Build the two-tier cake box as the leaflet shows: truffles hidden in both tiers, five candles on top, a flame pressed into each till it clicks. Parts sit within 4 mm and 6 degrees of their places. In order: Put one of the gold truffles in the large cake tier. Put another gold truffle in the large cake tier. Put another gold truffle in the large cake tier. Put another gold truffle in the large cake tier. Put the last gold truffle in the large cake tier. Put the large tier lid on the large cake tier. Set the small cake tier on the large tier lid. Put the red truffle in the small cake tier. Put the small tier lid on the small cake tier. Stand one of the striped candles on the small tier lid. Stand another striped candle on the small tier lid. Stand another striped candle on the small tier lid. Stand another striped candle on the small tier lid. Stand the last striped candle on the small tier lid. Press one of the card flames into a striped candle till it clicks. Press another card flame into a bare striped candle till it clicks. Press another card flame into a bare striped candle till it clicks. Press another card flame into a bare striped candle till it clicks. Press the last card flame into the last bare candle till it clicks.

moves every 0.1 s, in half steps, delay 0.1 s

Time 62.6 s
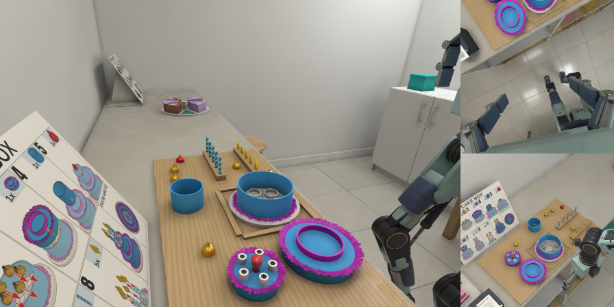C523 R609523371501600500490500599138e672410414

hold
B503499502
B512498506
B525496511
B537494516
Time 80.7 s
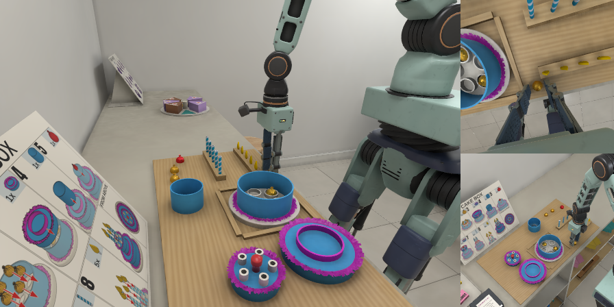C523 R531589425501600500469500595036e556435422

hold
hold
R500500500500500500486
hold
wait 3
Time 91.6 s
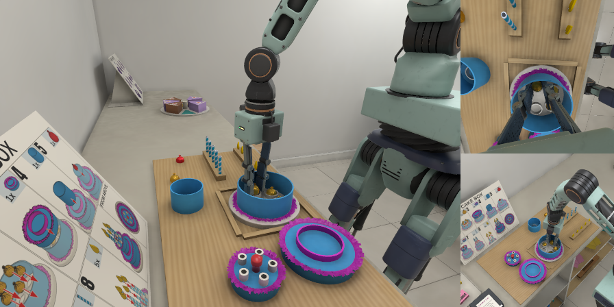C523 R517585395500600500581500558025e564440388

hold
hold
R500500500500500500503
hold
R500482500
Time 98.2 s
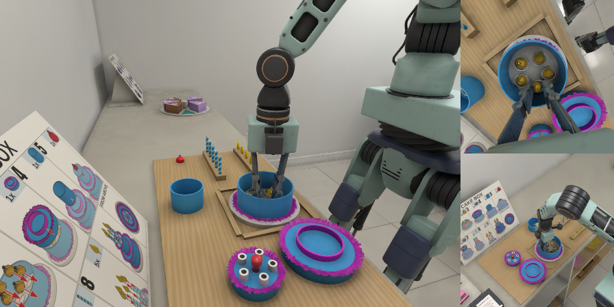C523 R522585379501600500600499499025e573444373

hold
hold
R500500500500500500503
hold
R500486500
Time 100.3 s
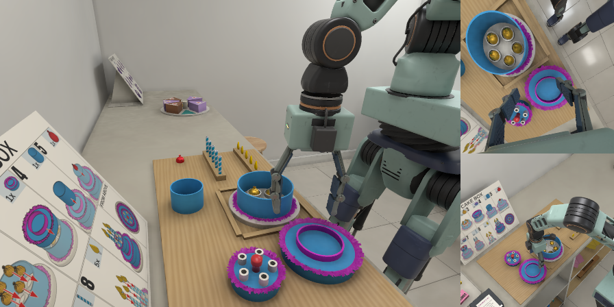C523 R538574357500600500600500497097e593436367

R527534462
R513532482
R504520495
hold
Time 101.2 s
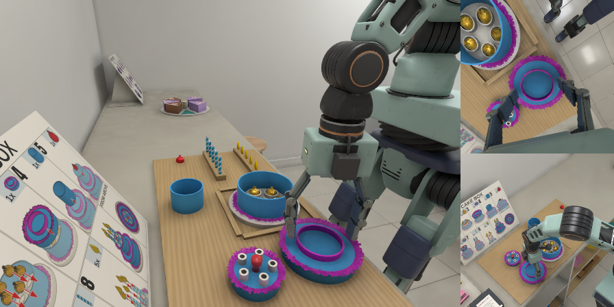C523 R544581350501600500600499497098e595441362

R499528498
R499522498
hold
hold
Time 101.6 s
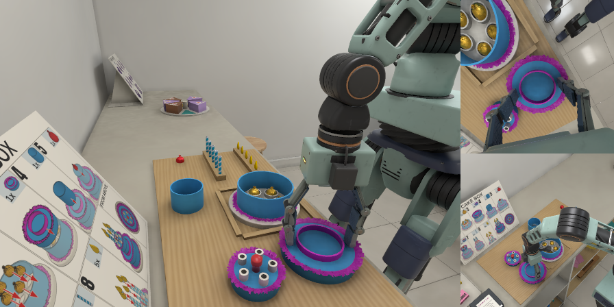C523 R543585350501600500600499497098e593443361

hold
R500500500500500500481
hold
hold
hold
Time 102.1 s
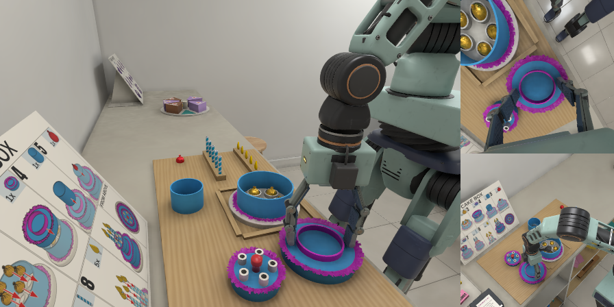C523 R544584350501600500600499497090e593443361

hold
hold
R500496500500500500495
R500468500
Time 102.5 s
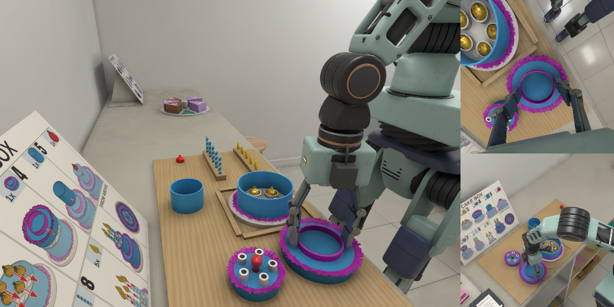C523 R544584350501600500600499497083e593443361

R499436503
R493412513
R485408526
R469438556e503466535
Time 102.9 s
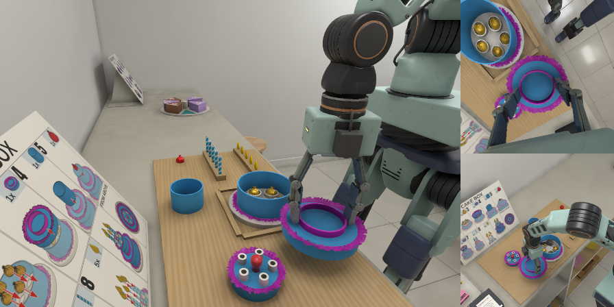C523 R543570352500600499600500497083e598436366

R452474583
R444500594
R443512597
R447516592
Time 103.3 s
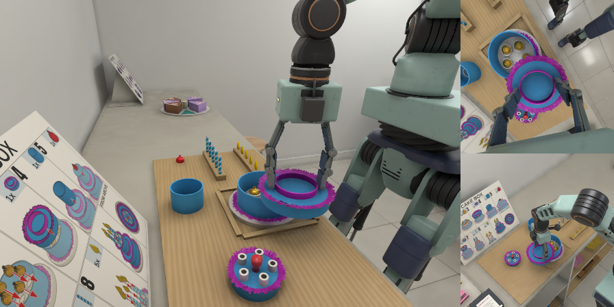C523 R532564369501600499600499497083e594430373

R452514585
R460510569
R473506546
R487504523
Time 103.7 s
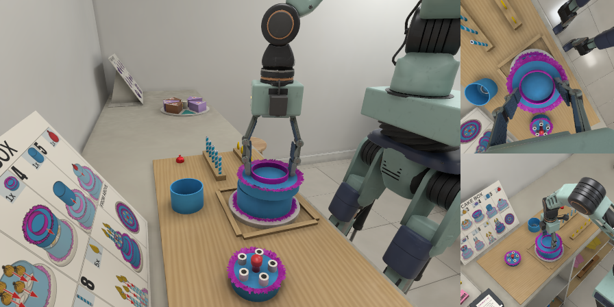C523 R523567386501600499600499497083e582432379

hold
hold
hold
hold
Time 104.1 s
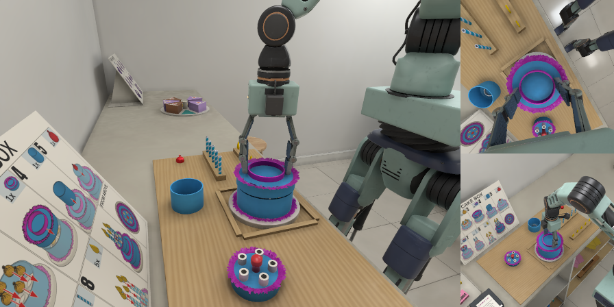C523 R522568388501600500600499497083e580432380

R500502500
R501506497
R501510497
R500510500
R500510500
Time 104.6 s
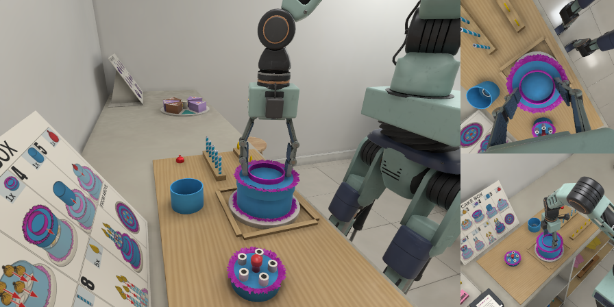C523 R522569388501600500600499497083e580433380

R500510500
R500510500
R500510500
R500510500
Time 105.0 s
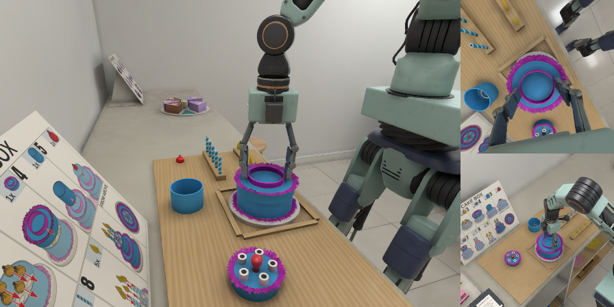C523 R522572388501600500600499497083e578434379

R500510500
R500510500
R500508500
hold
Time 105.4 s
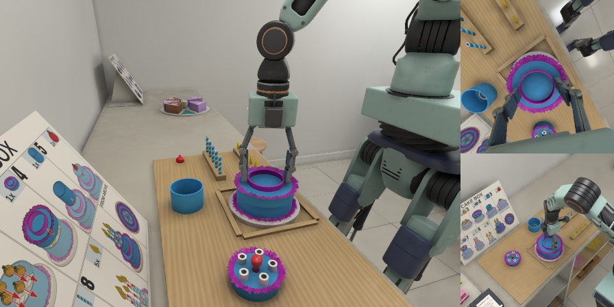C523 R522574388501600500600499497083e577436379

R500502500
hold
hold
R500500500500500500511
hold
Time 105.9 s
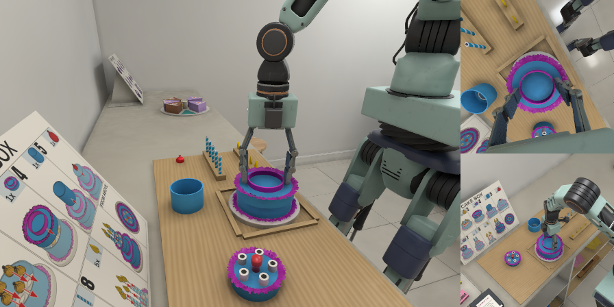C523 R522574388501600500600499497083e577436379

hold
hold
R500484500
R497456499
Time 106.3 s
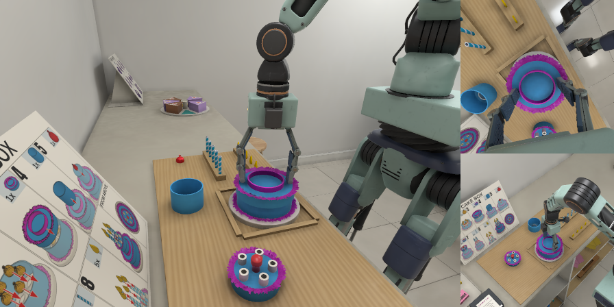C523 R522574388501600500600499497094e577436379

R475450500
R438470499
R411498500
R397514499
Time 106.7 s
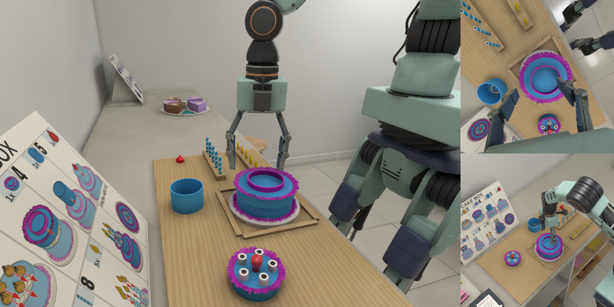C523 R514566388501600500600499497094e578434380

R397522499e436566491
R397526499
R402526499
R407524500
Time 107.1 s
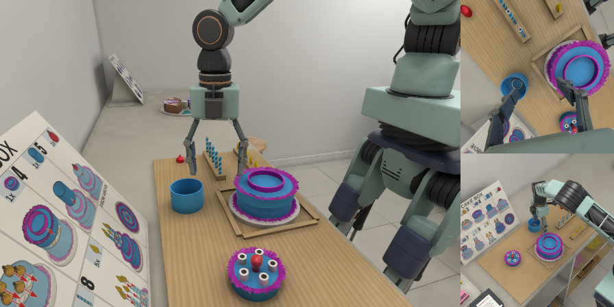C523 R491570387502600500600498497094e564448379

R425524500
R447526499
R472520499
R488510499
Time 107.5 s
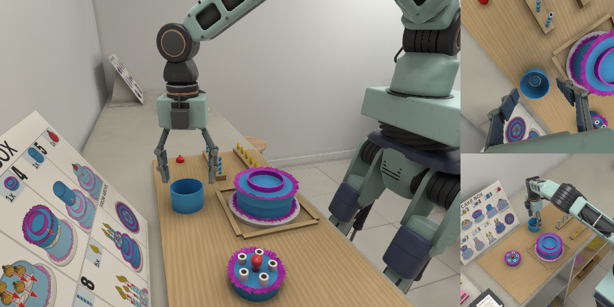C523 R477576388502600500600498497094e553461382

hold
hold
hold
hold
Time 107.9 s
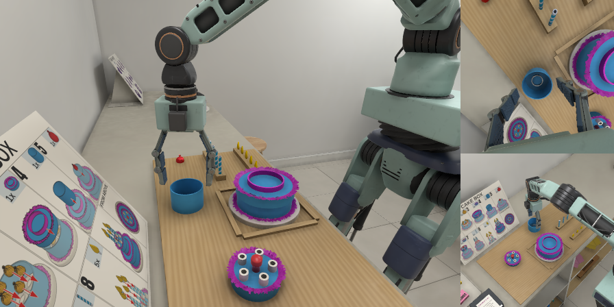C523 R476576388501600500600499497094e552463382

R500516500501502502497
R500532500
R500536500500500500500
R498528501
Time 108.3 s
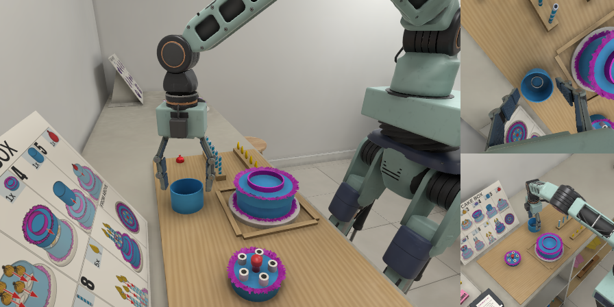C523 R476581387500600500600500496091e551464382

R500516500
hold
hold
hold
R500500500500500500482
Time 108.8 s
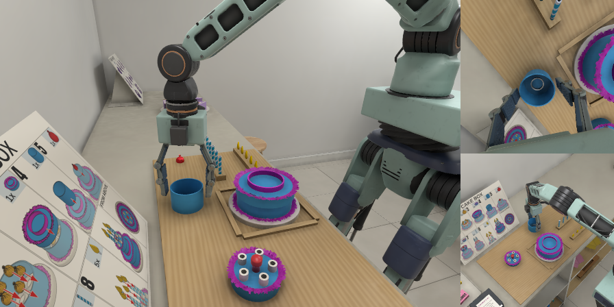C523 R476584387500600500600500497091e550467382

hold
hold
hold
hold
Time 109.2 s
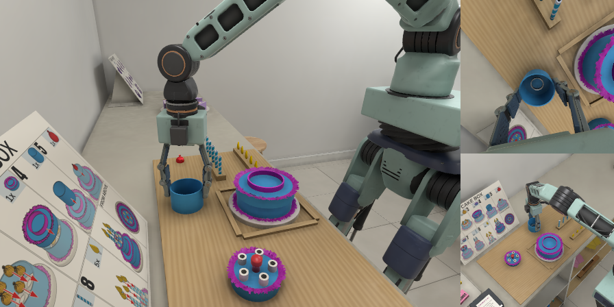C523 R476584387500600500600500497076e550467382

hold
R503482501
R504452500
R521428500
R546420500
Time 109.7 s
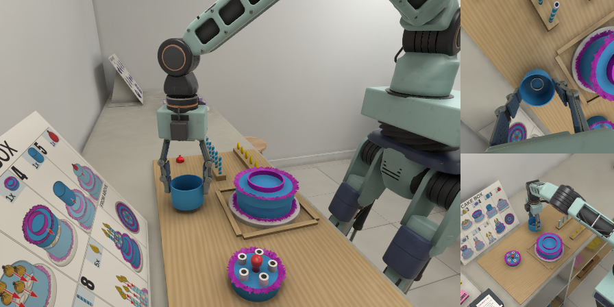C523 R477579388500600500600500497076e552463382

R573434501
R593456500e569426485
R605470500
R609476500
